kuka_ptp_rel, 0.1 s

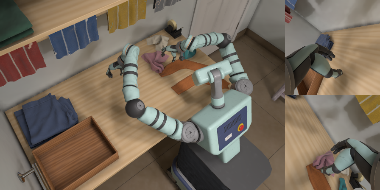R joints 134 50 -59 102 116 -112 100, 563 5 1002, 9 3 -100, 94 33 9, 56, tips 13 5 105, 18 75 106, 4 73 105. L joints 157 74 -107 82 136 -130 135, 633 327 1010, -3 -6 -100, -52 -85 6, 41, tips 13 -13 104, 18 -66 105, 4 -67 105. Torso joints 41. Base. Camera -118 731 2052, 44 -35 -83, -60 -80 2

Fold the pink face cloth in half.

R: PTP_REL {A1 -0.02, A2 0.50, A3 -0.27, A4 -0.02, A5 0.03, A6 -0.19, A7 0.36}
R: GRIP(34.4)
R: SET_thumb({thumb_x 0.1, thumb_y 2.0, thumb_z 0.1})
R: SET_middle({middle_x 0.0, middle_y -1.1, middle_z 0.0})
L: PTP_REL {A1 -0.92, A2 -0.66, A3 1.45, A4 0.34, A5 -1.57, A6 1.62, A7 -1.89}
L: GRIP(33.7)
L: SET_middle({middle_x 0.0, middle_y 1.2, middle_z 0.0})
